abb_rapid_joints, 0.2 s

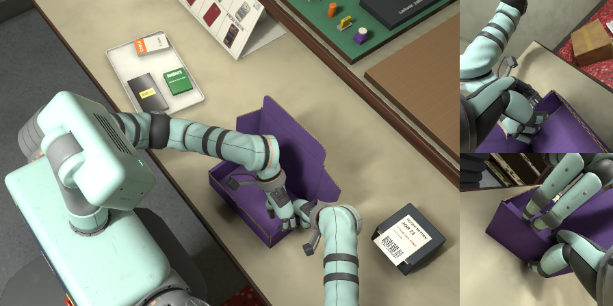R joints 45 42 -49 93 104 -70 -26, 451 -89 20, 0 5 -100, 6 100 5, 5, tips 11 32 103, 18 48 105, 3 51 105. L joints 50 13 -44 98 86 -98 13, 390 -77 85, -1 5 -100, -7 100 5, 19, tips 13 -23 104, 18 -56 105, 3 -54 104. Torso joints 295. Base. Camera -35 -471 1312, 31 42 -85, 81 -59 0
T_ROB_R: MoveAbsJ [45.3,41.7,-49.0,92.5,104.2,-70.3,-25.9], vmax, fine, tool0;
T_ROB_R: g_MoveTo 5.1;
T_ROB_R: Set_thumb [11.1,31.9,102.8];
T_ROB_R: Set_index [18.4,48.4,104.7];
T_ROB_R: Set_middle [2.8,50.9,104.8];
T_ROB_L: MoveAbsJ [49.7,13.5,-44.4,98.3,85.8,-97.9,13.1], vmax, fine, tool0;
T_ROB_L: g_MoveTo 19.4;
T_ROB_L: Set_thumb [12.9,-22.6,104.4];
T_ROB_L: Set_index [17.7,-55.5,105.1];
T_ROB_L: Set_middle [3.5,-53.5,104.0];
Set_torso [295.0];
Set_base [0.0,0.0,0.0];

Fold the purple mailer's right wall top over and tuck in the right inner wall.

T_ROB_R: MoveAbsJ [45.3,41.7,-49.0,92.5,104.3,-70.4,-25.9], vmax, fine, tool0;
T_ROB_R: g_MoveTo 0.3;
T_ROB_R: Set_thumb [14.0,34.9,101.8];
T_ROB_R: Set_index [17.8,46.9,103.7];
T_ROB_R: Set_middle [3.5,49.2,103.6];
T_ROB_L: MoveAbsJ [49.3,13.4,-44.9,97.4,85.2,-97.9,12.5], vmax, fine, tool0;
T_ROB_L: g_MoveTo 25.2;
T_ROB_L: Set_thumb [13.1,-21.8,104.1];
T_ROB_L: Set_index [17.9,-58.4,105.9];
T_ROB_L: Set_middle [2.6,-61.9,107.8];
